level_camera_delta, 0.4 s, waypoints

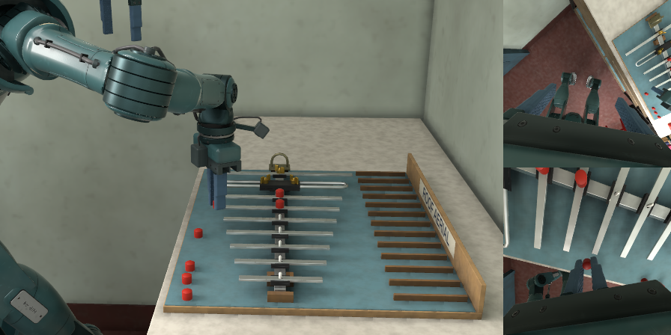R -63 494 1167, -1 100 0, 46 0 -89, 15. L -279 227 1466, 0 100 0, 64 0 -77, 110. Base. Camera 564, 0 34 94, 100 0 0

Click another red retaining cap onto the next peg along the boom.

R584486488500501500485 L500500500 B500500500
